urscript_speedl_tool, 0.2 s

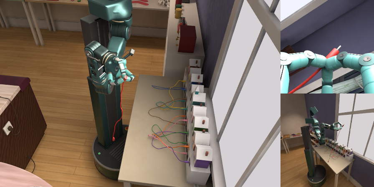R -50 549 681, 39 -10 -91, -82 -50 -29, 1, tips 0 -10 137, 4 3 134, -9 5 137. Base. Camera 1309, 1 67 74, 100 -2 0

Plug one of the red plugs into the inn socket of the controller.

speedl(in_tool([0.000, 0.000, 0.000, 0.00, 0.00, 0.00]), a=5)
rq_move(255)
set_thumb([0.000, 0.000, 0.000])
set_index([0.000, 0.000, 0.000])
set_middle([0.000, 0.000, 0.000])
set_base([0.000, 0.000, 0.00])
